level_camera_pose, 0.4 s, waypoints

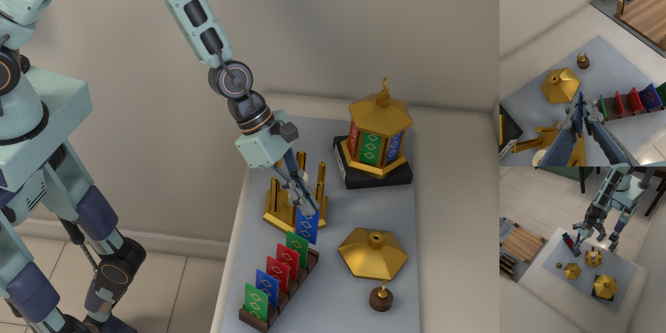R 110 897 798, 51 80 -31, -52 0 -85, 3. Base. Camera 1073, 0 71 71, 100 0 0
R528724449551580469448500415003 B500500500

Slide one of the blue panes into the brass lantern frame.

R526707460558580488481500402000
